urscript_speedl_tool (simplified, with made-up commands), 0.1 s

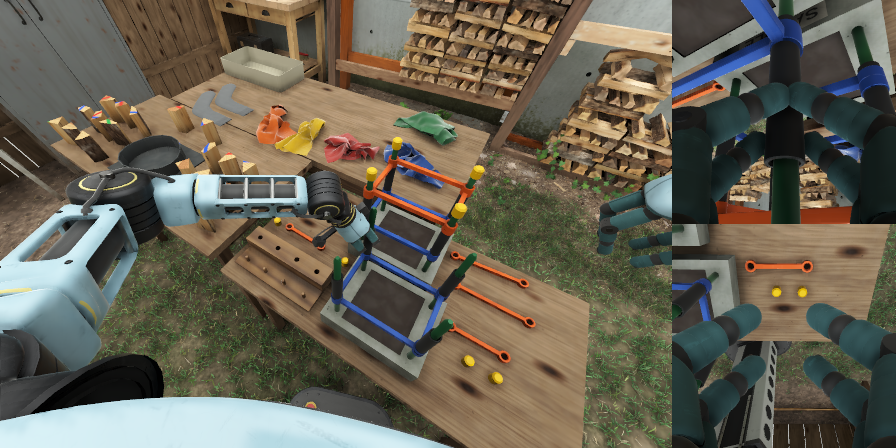R 438 332 212, 0 100 0, 85 0 -53, 25, tips 19 -21 131, 19 21 131, -19 21 131, -19 -20 131. L 70 532 364, 41 89 21, -45 0 89, 0, tips 19 9 127, 19 -4 126, -19 -17 130, -19 19 130. Base. Camera 797, 0 80 60, 100 0 0

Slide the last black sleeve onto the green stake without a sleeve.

right: speedl(in_tool([-0.008, -0.003, 0.092, 0.00, 0.00, 0.35]), a=5)
right: rq_move(198)
right: set_thumb([0.000, 0.000, 0.000])
right: set_index([0.000, 0.000, 0.000])
right: set_middle([0.000, 0.000, 0.000])
right: set_ring([0.000, 0.000, 0.000])
left: speedl(in_tool([-0.009, 0.004, -0.011, 0.00, 0.00, 0.00]), a=5)
left: rq_move(240)
left: set_thumb([0.000, 0.066, 0.020])
left: set_index([0.000, -0.090, 0.028])
left: set_middle([0.000, -0.090, 0.030])
left: set_ring([0.000, 0.090, 0.030])
set_base([0.000, 0.000, 0.00])
